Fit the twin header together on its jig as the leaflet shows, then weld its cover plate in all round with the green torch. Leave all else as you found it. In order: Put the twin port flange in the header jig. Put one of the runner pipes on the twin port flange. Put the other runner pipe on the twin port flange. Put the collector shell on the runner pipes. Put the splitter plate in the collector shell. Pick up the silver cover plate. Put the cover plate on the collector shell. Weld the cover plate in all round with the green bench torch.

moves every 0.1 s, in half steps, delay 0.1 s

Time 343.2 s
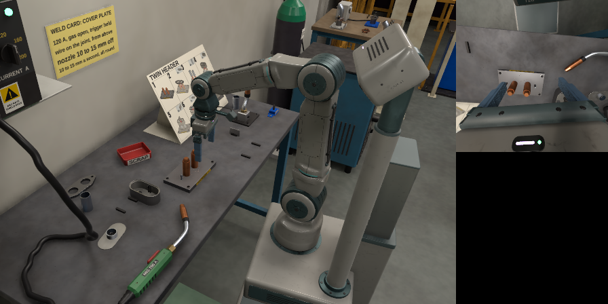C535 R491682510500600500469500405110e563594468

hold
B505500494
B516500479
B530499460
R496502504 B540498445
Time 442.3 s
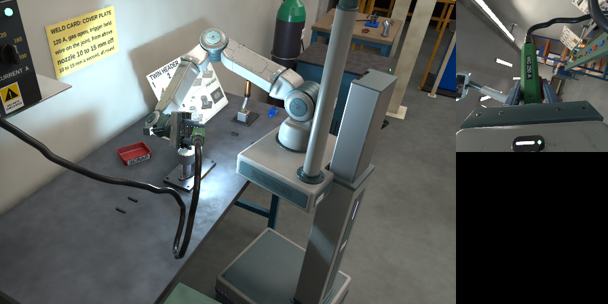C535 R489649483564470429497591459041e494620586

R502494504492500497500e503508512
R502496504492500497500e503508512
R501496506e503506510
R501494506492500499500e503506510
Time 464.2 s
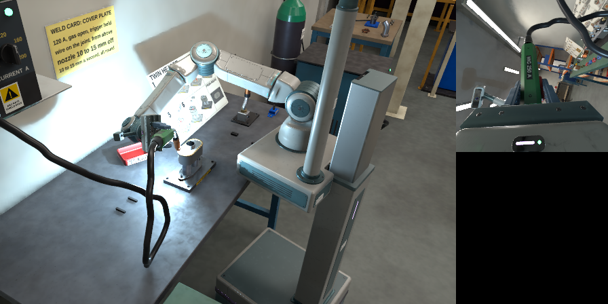C535 R466649477558462427505590458041e487629575

R506494497e502506502
R507494495490500501500e502508504
R509494495490500501500e502508504
R509494495e502508504
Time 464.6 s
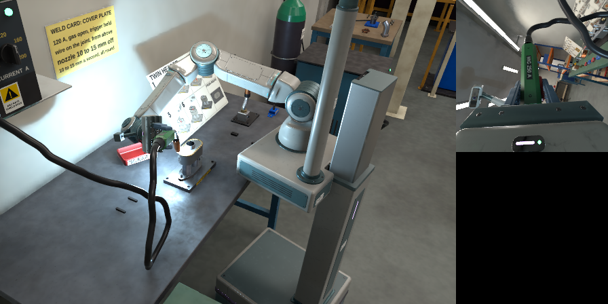C535 R467649476559464428504591458041e487628574

R506492497492500501500e500504500
R507492495492498501500e500506500
R509494495e502510504
R509494495490500501500e502508504
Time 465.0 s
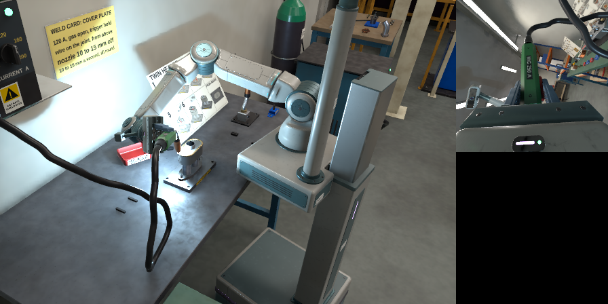C535 R469649475560465428502591458041e487627574

R508494497490500503500e502506504
R508492497e502506504
R506494497e502508504
R506494499490500501500e502506504
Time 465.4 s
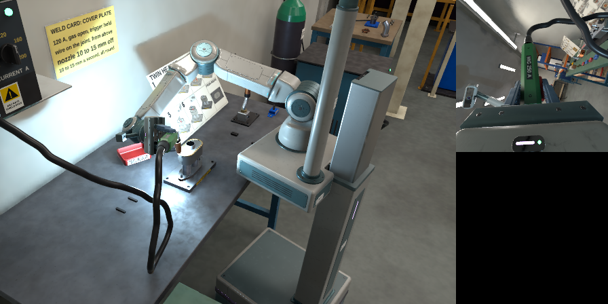C535 R470649474560466428500591458041e487627574

R508494499e502506504
R508492497492498501500e502506504
R508494497492498501500e502506504
R508494497e502506504
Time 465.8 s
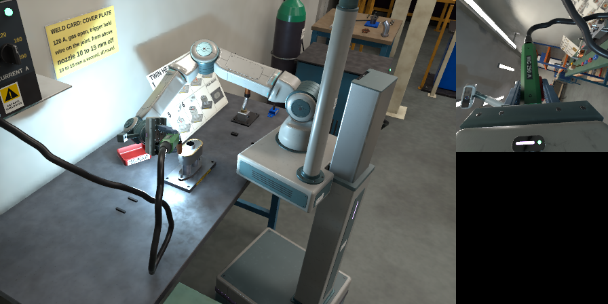C535 R471649473561467428499591458041e487626573

R505494494490500501500e500510502
R497494488e497512494
R493494485e495514491
Re496514496
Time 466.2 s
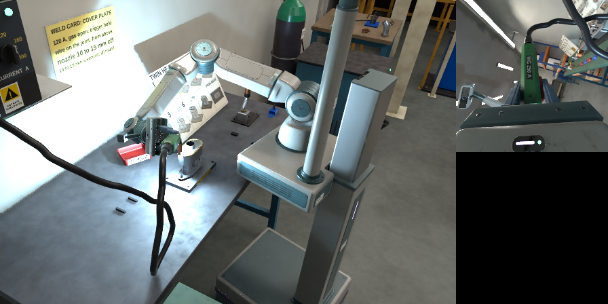C535 R472649471562468428498591458041e486626572

Re498510504
R502492502e501510506
Re500510504
Re499510506
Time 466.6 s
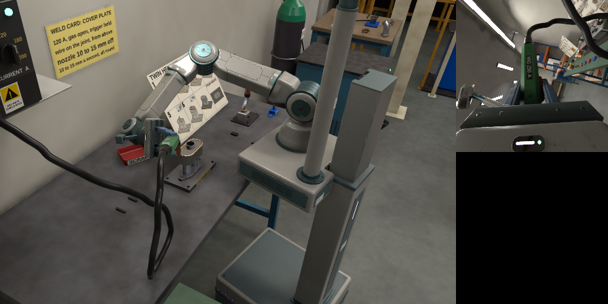C535 R471649470561468428498591459041e486626571

Re499510506
Re499510506
Re499510506
Re499510506
Re499510506
Re499510506
R506490497492500501500e503504506
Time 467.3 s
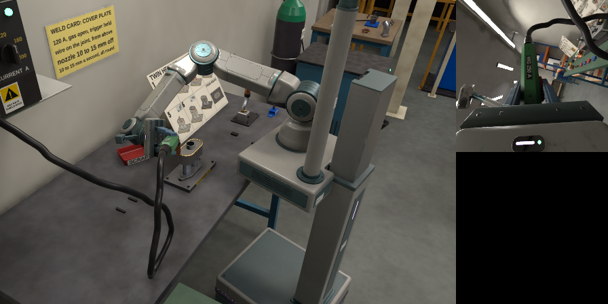C535 R471649470561468428498591459041e486626571

R515482488495500506500e506488503
R529480477499502512500e510470501
R545490469504502522500e512458497
R558504464507502529500e516450498
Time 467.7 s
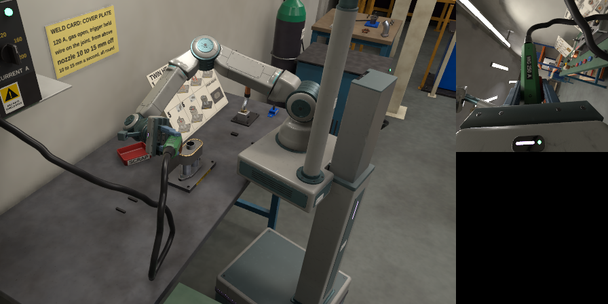C535 R475647466562476426491592463041e487622571

R562514460507506533500e520448498
R565520456507510533500e522448498
R565524454507512531500e524450500
R563526454509514531500e522452498
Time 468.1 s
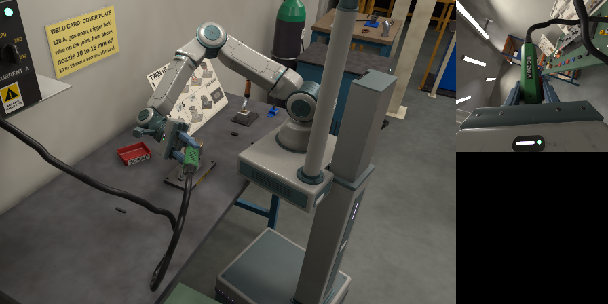C535 R488651457561498421468591473041e491610569

R559528456511514531500e522456496
R555532457511514533500e521458494
R551536457513516533500e519464490
R541538458513516533500e514470485
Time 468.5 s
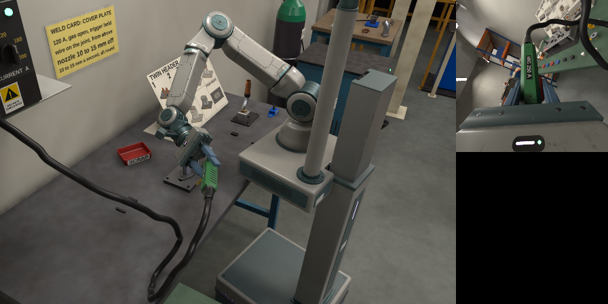C535 R500658448551518416446583485041e496600567

R526542460515516532500e508478479
R510546463515518532500e502486476
R494546465515518532500e498494476
R477550467513518531500e489506475
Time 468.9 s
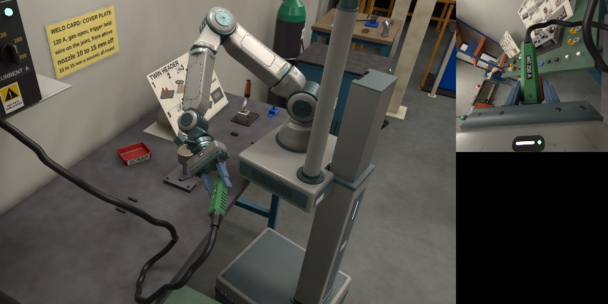C535 R505667439535537414428569500041e497596562

R461560466511520531500e477524473
R445572468511522531500e464548474
R435576471511522531500e460562478
R428576476511522531500e451584489
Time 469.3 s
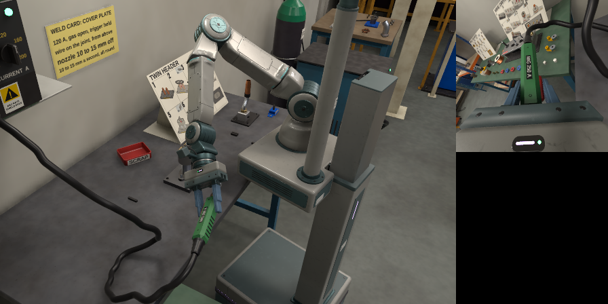C535 R497680431514551415416551517041e493599555

R418584475512522535500e504482402
R394610471518528540500e555414297
R373622469523534547500e592398236
R368598474519532546500e572448288
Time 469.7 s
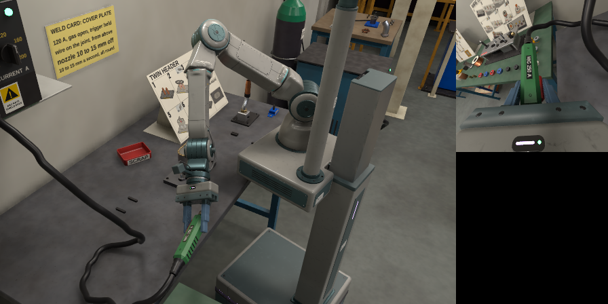C535 R486695427498557418412538529041e492599541

R385568484514526544500e543500356
R416558491510518535500e513528415
R448548497507512527500e499532450
R466532497504508522500e495526471
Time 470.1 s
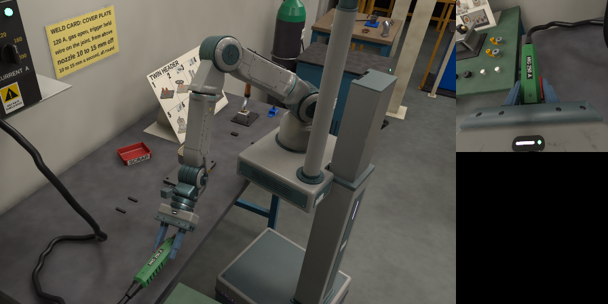C535 R466711423469561427412511547041e501597508

R484514500501504514500e497510490
Re500500498
Re502494502
R500494502500500502500e502494504
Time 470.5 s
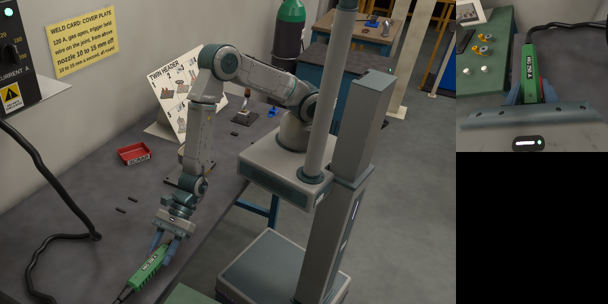C535 R463715423463560429413503549041e500602503

R500496502502500504500e502494504
R500494502502500504500e502496502
Re502494502
R500494500e500496502
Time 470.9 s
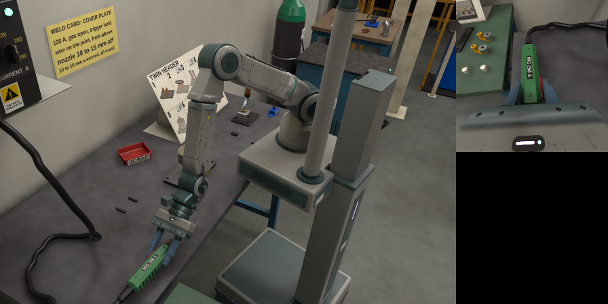C535 R463715423462561431413501549041e500601504

Re500498502
R500496500500500502500e500498502
R502496502e502496502
Re502496502
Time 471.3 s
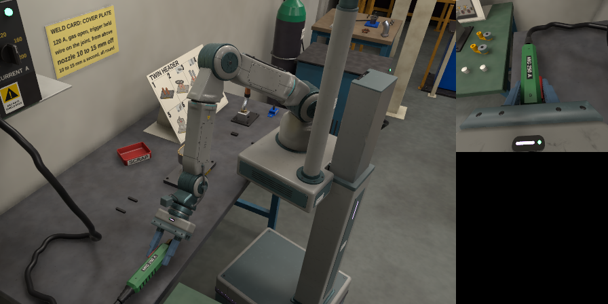C535 R462715423462562431413501549041e500601504

Re507498491
hold
R500496500
R500500502498500504500
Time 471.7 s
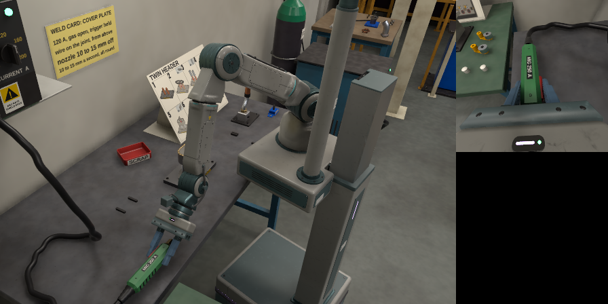C535 R463715423462562431413501549041e501601503

R500506502e503506488
R502508502496500504500e506506484
R502506500e506506484
R502506502e503506486
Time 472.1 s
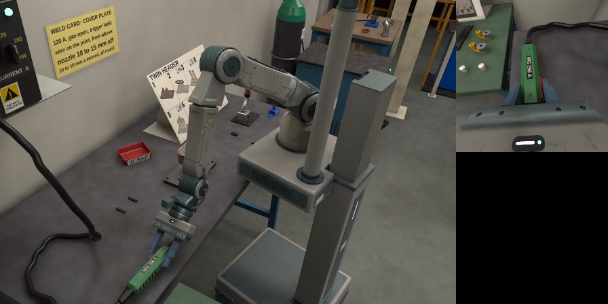C535 R462717423461561430413501549041e502602501

R500504500498500504500e506506484
R502504500e506506484
R502504502e505506486
R502502502498500502500
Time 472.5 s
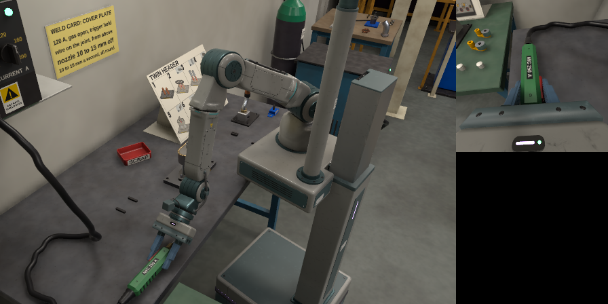C535 R463719423461560430413500549041e503604497

R500502502
R500502502
R500502502
R502504502
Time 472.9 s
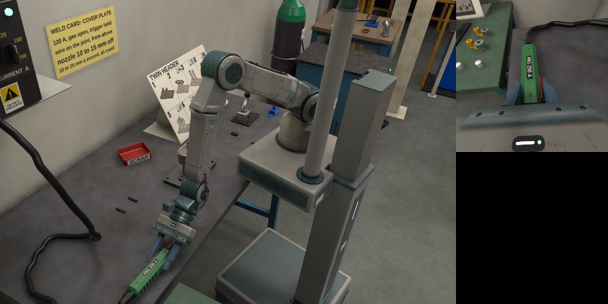C535 R463720423461560430413500549041e503604496

R502496502
R500496502
hold
hold
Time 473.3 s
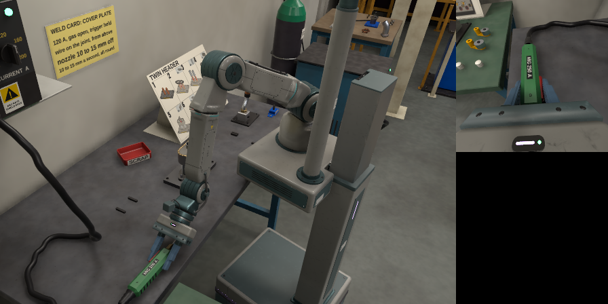C535 R463720423461560430413500549041e503604496

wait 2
R500496502496502502531
R500496500498502500500
R502482500
R502462500
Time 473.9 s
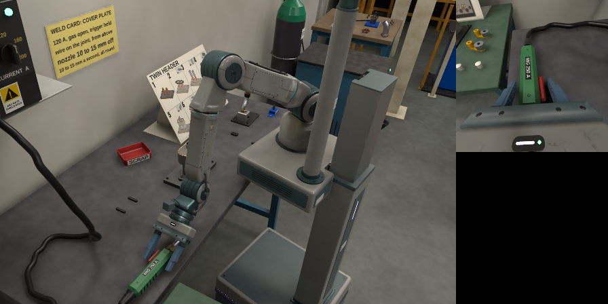C535 R462719423460559430413500550072e503604496

R502440500498500502500
R502422500494500503500e533446511
R500410498485500507500e535446514
R500408498479500510500
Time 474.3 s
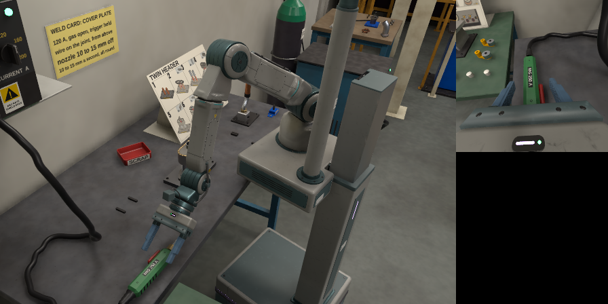C535 R462708423459557429413500550072e507596499

R498426500481500510500
R498446500487500509500
R500472498
R500490498498500502500
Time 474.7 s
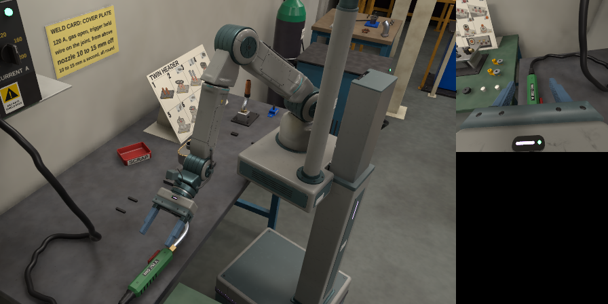C535 R462692423456545422413501550072e512588503

hold
hold
hold
hold
R500502498
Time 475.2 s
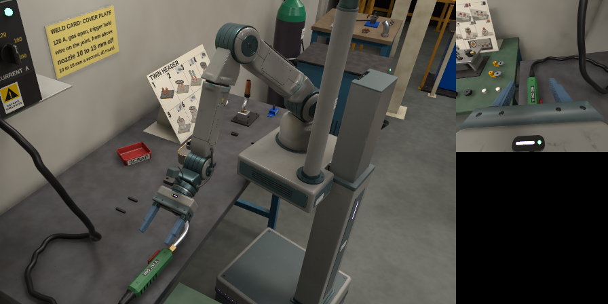C535 R462691423456544422413501550072e512588503

hold
hold
hold
hold
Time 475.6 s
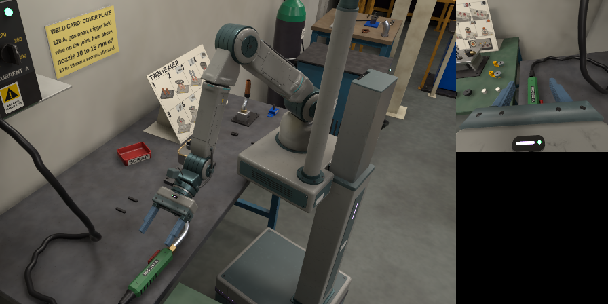C535 R462692422456544422413501550072e512588503

hold
hold
hold
hold
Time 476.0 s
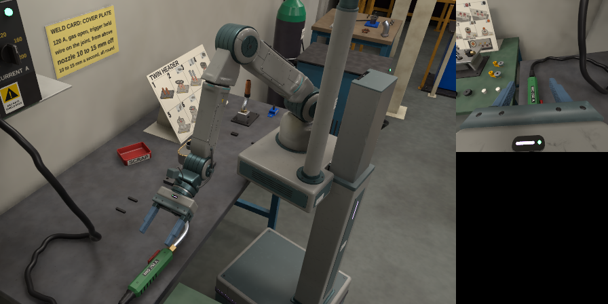C535 R462691422456544422413501550072e512588503

hold
hold
hold
hold
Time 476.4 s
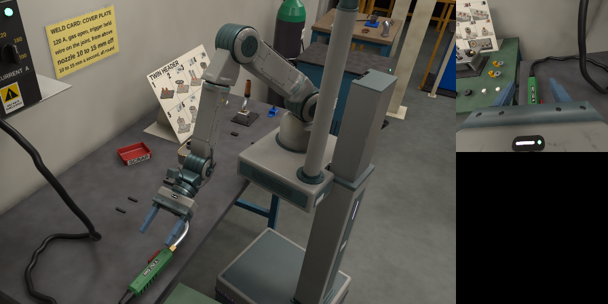C535 R462691422456544422413501550072e512588503

done
